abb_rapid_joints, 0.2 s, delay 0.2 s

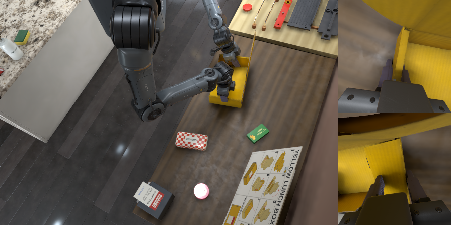R joints -12 10 -34 92 -3 -71 54, 294 -74 882, 8 5 -100, -26 -96 -7, 50. L joints 27 33 -91 78 -4 -40 80, 370 151 823, 39 -9 -92, -25 -97 -1, 13. Torso joints 695. Base. Camera 230 -734 2015, -17 45 -88, 98 3 -17
T_ROB_R: MoveAbsJ [-11.8,9.9,-34.4,92.1,-3.0,-71.2,53.8], vmax, fine, tool0;
T_ROB_R: g_MoveTo 50.3;
T_ROB_L: MoveAbsJ [26.9,32.5,-91.5,77.7,-3.9,-39.8,80.4], vmax, fine, tool0;
T_ROB_L: g_MoveTo 13.4;
Set_torso [694.6];
Set_base [0.0,0.0,0.0];

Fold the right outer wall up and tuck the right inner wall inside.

T_ROB_R: MoveAbsJ [-11.7,10.1,-34.7,92.2,-2.7,-71.3,53.9], vmax, fine, tool0;
T_ROB_R: g_MoveTo 35.3;
T_ROB_L: MoveAbsJ [26.6,31.7,-92.3,76.4,-2.1,-39.9,79.9], vmax, fine, tool0;
T_ROB_L: g_MoveTo 9.5;
Set_base [0.1,0.0,0.0];
